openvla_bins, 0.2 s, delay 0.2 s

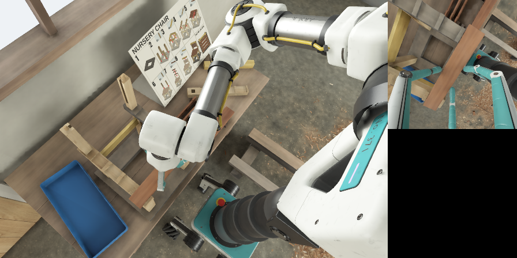R -85 124 760, -8 39 92, 79 58 -18, 66, tips 0 -39 200, 35 20 200, -34 20 200. Base. Camera 966, 8 -40 -92

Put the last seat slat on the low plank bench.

128 128 128 128 128 128 97 128 128 128 128 128 128 128 128 128 128 128 128
